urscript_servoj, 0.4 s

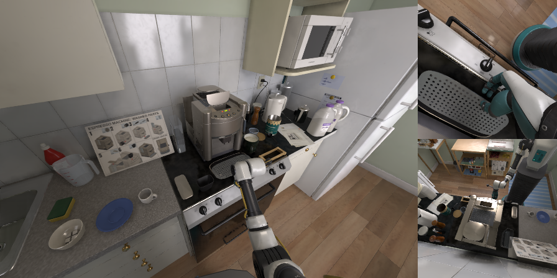R joints 18 6 96 10 -91 165, 555 -276 942, 83 23 -50, -48 -16 -86, 15, tips 15 31 124, 24 62 125, 6 61 125, -10 40 66, -21 39 60. Torso joints 457. Base. Camera 87 -37 1576, 79 -14 -60, -18 -98 -1
servoj([0.3085, 0.0962, 1.6765, 0.1710, -1.5887, 2.8755])
rq_move(214)
set_thumb([0.015, 0.031, 0.124])
set_index([0.024, 0.062, 0.125])
set_middle([0.006, 0.061, 0.125])
set_ring([-0.010, 0.040, 0.066])
set_little([-0.021, 0.039, 0.060])
set_torso([0.457])
set_base([0.000, 0.000, 0.0000])

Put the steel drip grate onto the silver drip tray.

servoj([0.3237, 0.1332, 1.6709, 0.2081, -1.5970, 2.8793])
set_thumb([0.015, 0.032, 0.124])
set_index([0.024, 0.063, 0.125])
set_middle([0.006, 0.062, 0.125])
set_ring([-0.010, 0.040, 0.065])
set_little([-0.022, 0.039, 0.059])
